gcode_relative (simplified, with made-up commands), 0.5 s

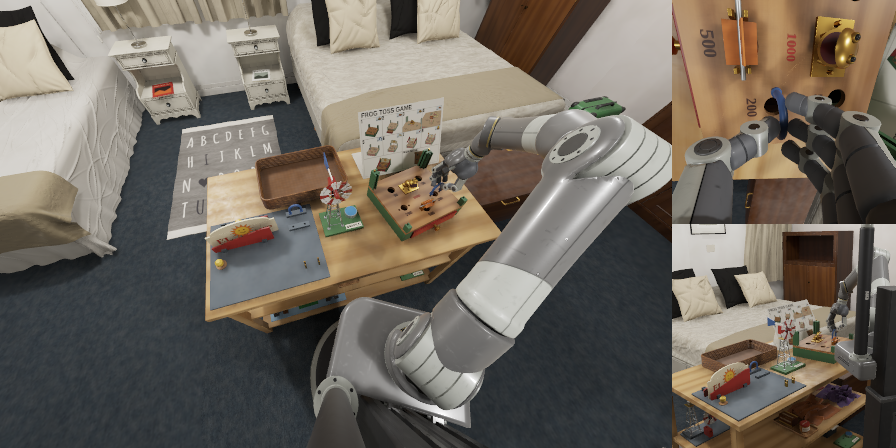R 721 -93 148, 15 18 -97, 74 63 23, 7, tips 0 -16 175, 30 10 178, 0 14 178, -30 8 178. Camera 7 174 837, 51 13 -85, 25 -97 0

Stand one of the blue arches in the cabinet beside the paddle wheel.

G91 G1 X0.2 Y0.4 Z-5.9 A0.0 B0.0 C0.0 S0.0
